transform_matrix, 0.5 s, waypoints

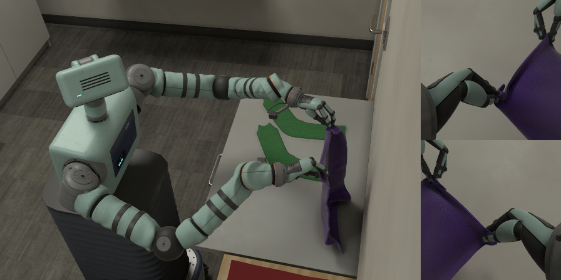R 725 -52 1178, 67 26 -69, 65 25 72, 0, tips 13 34 106, 19 44 106, 4 44 107. L 721 147 1179, 68 -23 -69, -65 23 -72, 0, tips 12 -33 105, 18 -40 105, 3 -40 105. Base. Camera 786 -986 2320, -25 64 -73, 96 27 -10
right matrix: -0.355 0.647 0.675 0.725 0.935 0.247 0.256 -0.052 -0.001 0.721 -0.692 1.178; gripper: 0.000; thumb: 0.013 0.034 0.106; index: 0.019 0.044 0.106; middle: 0.004 0.044 0.107
left matrix: -0.326 -0.652 0.684 0.721 -0.945 0.228 -0.234 0.147 -0.003 -0.723 -0.691 1.179; gripper: 0.000; thumb: 0.012 -0.033 0.105; index: 0.018 -0.040 0.105; middle: 0.003 -0.040 0.105
base: 0.000 0.000 0.000

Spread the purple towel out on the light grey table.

right matrix: -0.356 0.735 0.577 0.643 0.934 0.281 0.219 -0.052 -0.001 0.617 -0.787 1.089; gripper: 0.001; thumb: 0.017 0.072 0.086; index: 0.015 0.020 0.093; middle: 0.004 0.030 0.099
left matrix: -0.325 -0.745 0.583 0.639 -0.946 0.256 -0.199 0.146 -0.001 -0.616 -0.787 1.090; thumb: 0.017 -0.065 0.087; index: 0.014 -0.018 0.092; middle: 0.005 -0.029 0.099
base: 0.000 -0.001 -0.001
